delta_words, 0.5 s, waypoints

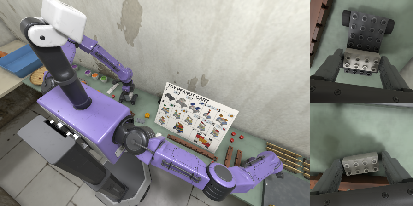R 495 877 188, 0 100 0, -23 0 -97, 78. L -191 843 721, 0 100 0, 23 0 97, 73. Base. Camera 896, 0 79 61, 100 0 0

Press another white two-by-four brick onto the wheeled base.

R right 0 L up 23 tipaway 0 B500500500
